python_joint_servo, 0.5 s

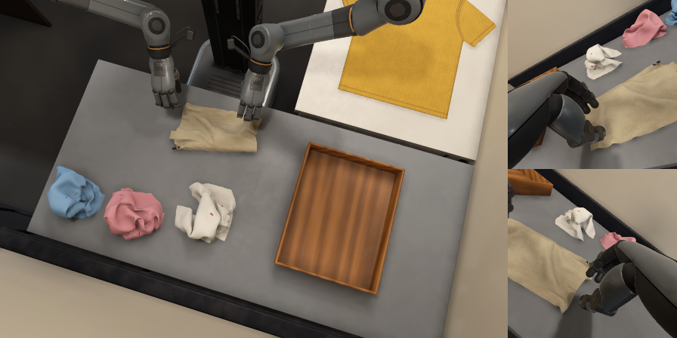R joints 47 46 -110 118 -19 -66 118, 368 -8 100, 11 15 -98, 97 21 14, 32, tips 17 22 124, 26 71 125, 6 71 124, -15 71 121. L joints 20 75 -95 126 -36 -62 133, 340 195 99, 17 -14 -98, -97 -22 -14, 32, tips 17 -23 123, 26 -71 125, 6 -71 125, -15 -71 121. Torso joints 820. Base. Camera 721 349 1165, -19 -6 -98, -30 95 0
right.servo_j([0.813, 0.804, -1.919, 2.057, -0.339, -1.154, 2.060])
right.gripper.move(0.032)
right.move_thumb(0.017, 0.022, 0.124)
right.move_index(0.026, 0.071, 0.125)
right.move_middle(0.006, 0.071, 0.124)
right.move_ring(-0.015, 0.071, 0.121)
left.servo_j([0.352, 1.302, -1.663, 2.192, -0.626, -1.088, 2.317])
left.gripper.move(0.032)
left.move_thumb(0.017, -0.023, 0.123)
left.move_index(0.026, -0.071, 0.125)
left.move_middle(0.006, -0.071, 0.125)
left.move_ring(-0.015, -0.071, 0.121)
torso.move(0.820)
base.move(0.000, 0.000, 0.000)

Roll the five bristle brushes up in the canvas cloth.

right.servo_j([0.816, 0.819, -1.922, 2.060, -0.348, -1.135, 2.057])
right.move_index(0.026, 0.072, 0.125)
left.servo_j([0.367, 1.273, -1.656, 2.185, -0.579, -1.109, 2.279])
left.gripper.move(0.046)
left.move_thumb(0.017, -0.014, 0.123)
left.move_index(0.027, -0.080, 0.125)
left.move_middle(0.006, -0.080, 0.125)
left.move_ring(-0.016, -0.080, 0.121)
